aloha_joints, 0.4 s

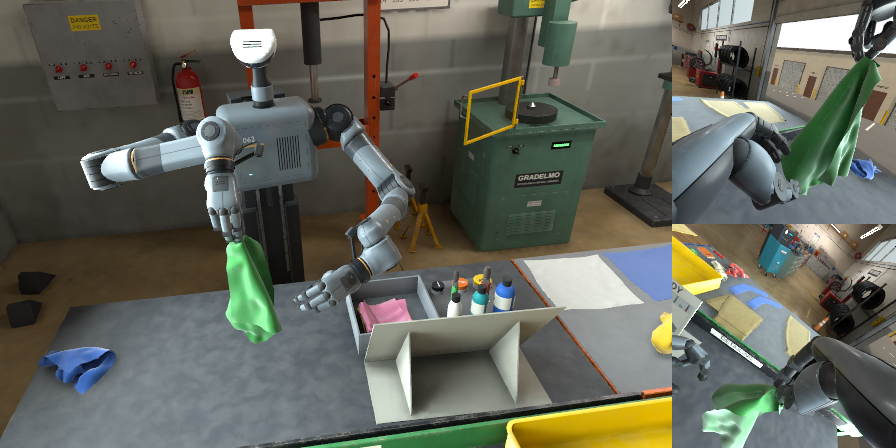R joints 69 72 -47 125 65 -93 75, 568 -172 1231, 1 1 -100, 98 -18 1, 0, tips 17 45 121, 24 56 125, 6 52 123, -14 42 57. L joints 40 33 -34 87 103 -49 3, 598 -37 1042, -37 -75 -54, -81 55 -20, 34, tips 17 -22 123, 26 -72 124, 6 -72 125, -13 -40 67. Torso joints 738. Base. Camera 1518 -219 1782, -83 24 -50, 30 95 -4
[0.700, 0.580, -0.600, 1.511, 1.806, -0.861, 0.047, 0.36, 0.017, -0.022, 0.123, 0.026, -0.072, 0.124, 0.006, -0.072, 0.125, -0.013, -0.040, 0.067, 1.200, 1.248, -0.819, 2.174, 1.126, -1.619, 1.300, 0.00, 0.017, 0.045, 0.121, 0.024, 0.056, 0.125, 0.006, 0.052, 0.123, -0.014, 0.042, 0.057, 0.738, 0.000, 0.000, 0.000]

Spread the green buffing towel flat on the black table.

[0.688, 0.560, -0.652, 1.572, 1.734, -0.791, 0.122, 0.36, 0.017, -0.021, 0.123, 0.026, -0.072, 0.124, 0.006, -0.073, 0.124, -0.013, -0.040, 0.067, 1.202, 1.247, -0.819, 2.173, 1.127, -1.621, 1.301, 0.00, 0.020, 0.063, 0.112, 0.023, 0.042, 0.119, 0.006, 0.043, 0.118, -0.013, 0.042, 0.057, 0.738, 0.000, 0.000, 0.000]
